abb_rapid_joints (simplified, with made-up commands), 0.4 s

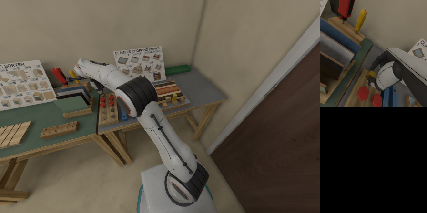R joints -29 36 67 -39 54 28, 765 336 75, 2 0 -100, 100 -1 2, 15, tips 21 41 176, 29 93 178, 2 61 106, -14 57 94, -30 55 84. Torso joints 369. Base. Head -19 47. Camera 18 132 595, 65 -23 -73, -33 -94 0
MoveAbsJ [-29.1,35.6,66.7,-39.1,53.8,27.5], v10, fine, tool0;
g_MoveTo 14.6;
Set_thumb [21.2,41.2,176.4];
Set_index [29.3,92.7,177.9];
Set_middle [2.1,61.5,105.5];
Set_ring [-14.1,57.0,94.2];
Set_little [-29.9,55.3,84.5];
Set_torso [368.8];
Set_base [0.0,0.0,0.0];
Set_head [-19.1,46.8];

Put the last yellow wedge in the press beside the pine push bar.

MoveAbsJ [-29.0,35.6,67.0,-39.1,53.4,27.8], v10, fine, tool0;
g_MoveTo 0.4;
Set_thumb [21.1,52.0,176.4];
Set_index [30.5,82.9,178.3];
Set_middle [1.3,61.6,105.7];
Set_little [-30.3,55.0,84.3];
